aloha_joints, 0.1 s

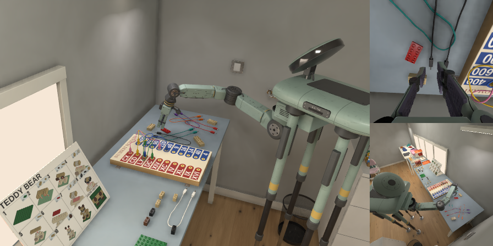R joints 4 99 -90 68 -89 80 -154, 820 357 855, 20 16 -97, -62 78 0, 26. Torso joints 595. Base. Camera -531 1322 1749, 67 -57 -47, -62 -78 7
[0.073, 1.721, -1.568, 1.192, -1.546, 1.396, -2.685, 0.22, 0.595, 0.000, 0.000, 0.000]

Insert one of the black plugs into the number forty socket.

[0.081, 1.705, -1.573, 1.204, -1.553, 1.376, -2.697, 0.22, 0.595, 0.000, 0.000, 0.000]
